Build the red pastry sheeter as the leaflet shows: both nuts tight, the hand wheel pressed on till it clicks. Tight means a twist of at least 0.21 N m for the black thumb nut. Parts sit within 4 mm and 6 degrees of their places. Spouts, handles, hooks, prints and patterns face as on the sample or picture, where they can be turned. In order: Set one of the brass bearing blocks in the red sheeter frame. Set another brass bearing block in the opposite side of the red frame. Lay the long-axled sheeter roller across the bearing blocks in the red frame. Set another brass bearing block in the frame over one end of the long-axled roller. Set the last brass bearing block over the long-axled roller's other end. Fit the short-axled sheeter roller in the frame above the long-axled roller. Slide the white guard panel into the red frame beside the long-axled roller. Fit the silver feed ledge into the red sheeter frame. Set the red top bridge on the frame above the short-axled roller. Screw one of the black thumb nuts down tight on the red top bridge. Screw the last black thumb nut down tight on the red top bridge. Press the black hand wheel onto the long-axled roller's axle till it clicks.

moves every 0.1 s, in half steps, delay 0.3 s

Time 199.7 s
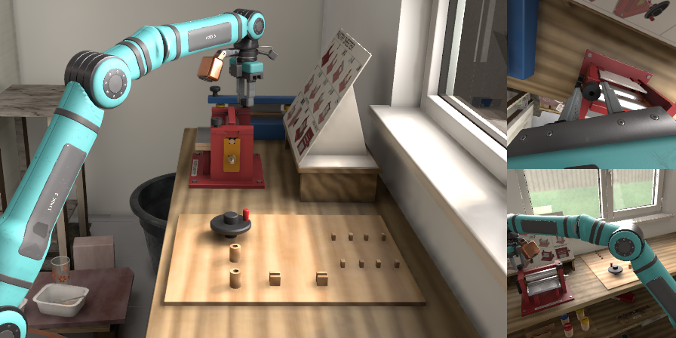C520 R498627718500600500547500412030

R496498498500640500500
R496498498500640500500
R496498498500640500500
R496498498501640502500
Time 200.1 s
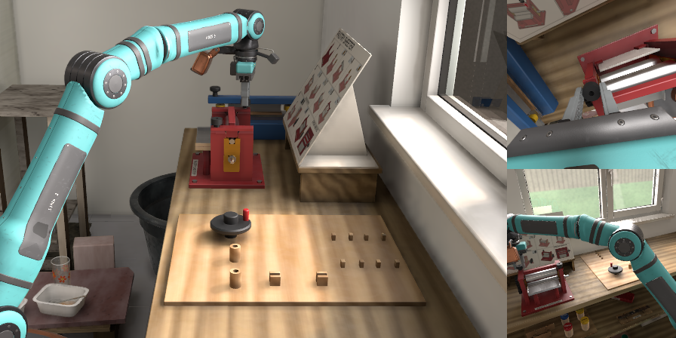C520 R498627718500600500470500405030

R496498498501640502500
R496498498500640500500
R496498498500640500500
R496498498500640500500
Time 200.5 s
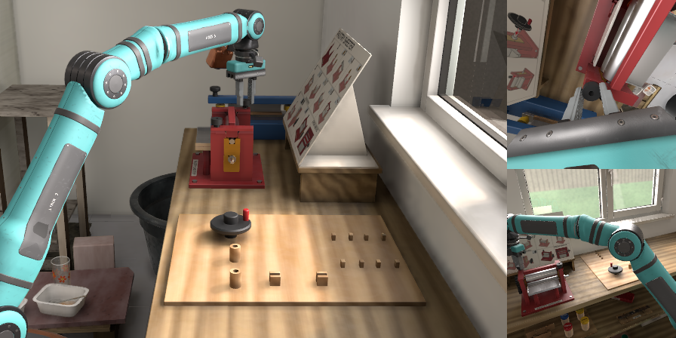C520 R498627718500600500410500457030

R496498498500640500500
R496498498500640500500
R496498498502640499500
R496498498502640499500
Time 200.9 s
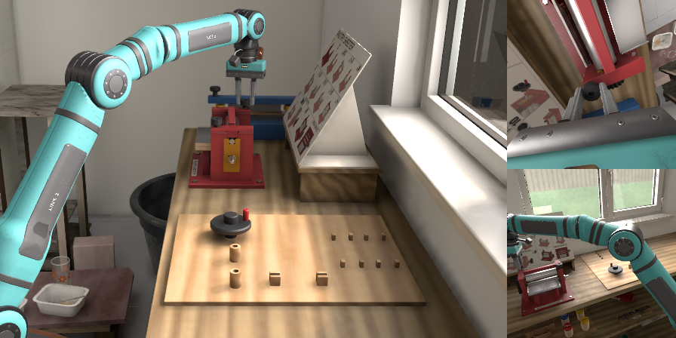C520 R498627718500600500407500537030

R496498498502640499500
R496498498502640499500
R496498498502640499500
R496498498502640499500
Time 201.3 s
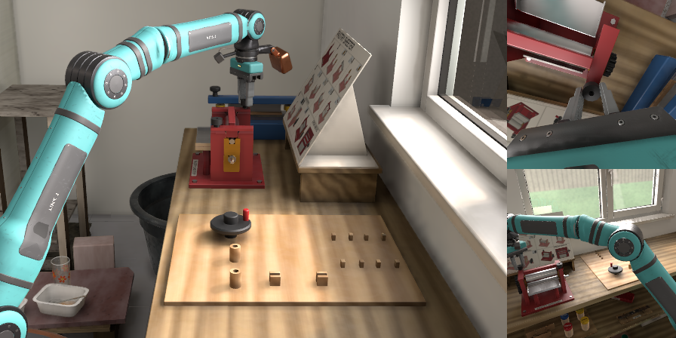C520 R499627718500600500464500593030

R496498498500640500500
R496498498500640500500
R496498498500640500500
R497498499500640500500
